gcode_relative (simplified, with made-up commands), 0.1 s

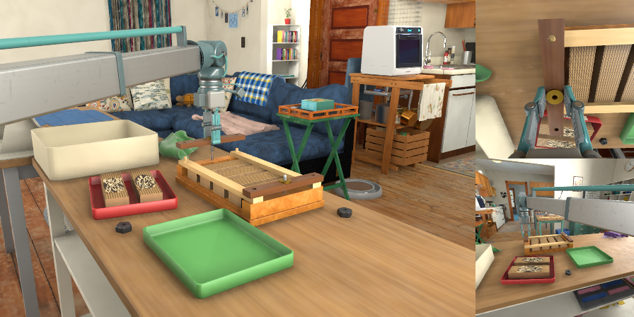R 905 491 919, 0 0 -100, 0 -100 0, 29. Camera 332 -503 1179, 53 80 -27, 83 -55 0

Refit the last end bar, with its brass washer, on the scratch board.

G91 G1 X0.1 Y-0.1 Z-2.7 A0.0 B0.0 C0.0 S23.7
